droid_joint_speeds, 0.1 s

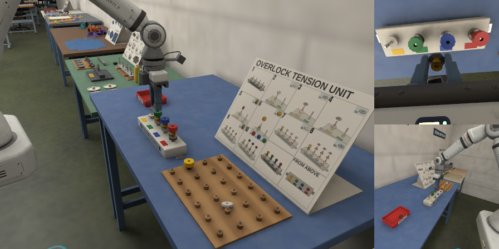R joints 23 26 104 0 50 -12, 533 -206 129, -1 0 -100, -19 -98 0, 27. Torso joints 530. Camera 79 -982 497, 54 72 -44, 80 -60 -1

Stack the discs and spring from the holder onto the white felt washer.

[-0.39, 0.03, 0.03, 0.00, -0.06, 0.39, 0.81, 0.000]
